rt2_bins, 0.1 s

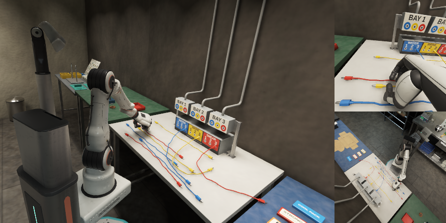R 614 174 34, 30 35 -89, 78 -63 1, 4, tips 25 48 155, 25 86 157, 9 62 105, -14 57 94, -30 55 84. Base. Camera -457 -654 686, 81 47 -35, 52 -85 9

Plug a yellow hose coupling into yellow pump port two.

0 128 128 127 128 127 130 247 128 128 128 128 128 128 128 128 128 128 128 128 128 128 128 128 128 128
